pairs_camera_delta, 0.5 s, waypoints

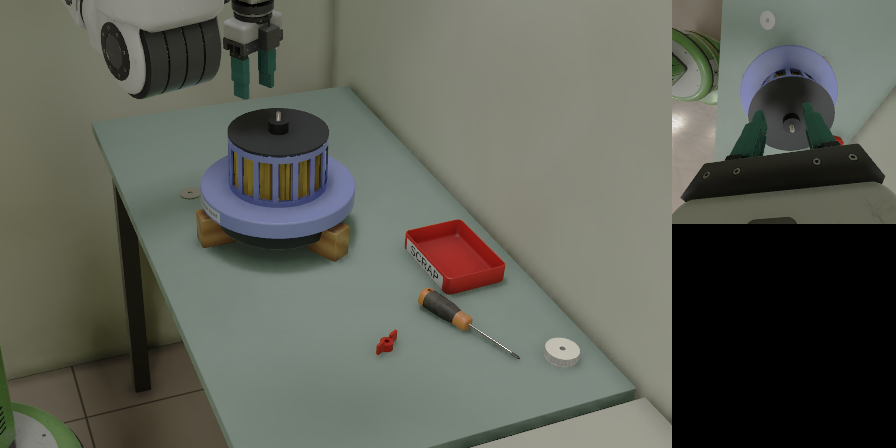R -139 -237 1701, -3 84 54, 63 -41 66, 52. Base. Camera 998, 3 -84 -54

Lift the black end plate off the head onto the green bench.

position x=+40 y=+53 z=+3 rotation rx=-0.3 ry=-0.2 rz=+0.0 | base forward=+0 left=+0 turn_left=+0.0
